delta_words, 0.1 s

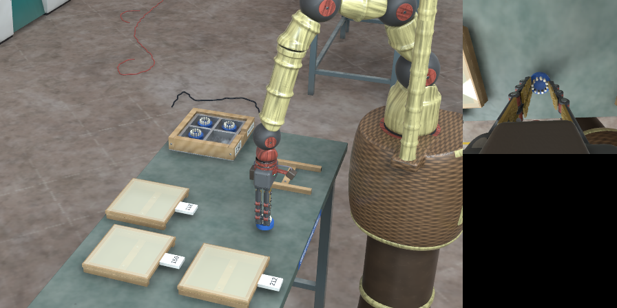R 103 1316 1857, 1 100 0, 32 0 95, 39. Camera 1372, 0 51 86, 100 0 0

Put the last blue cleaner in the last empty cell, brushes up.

R left 2 up 36 away 8 tipaway 0 close 8
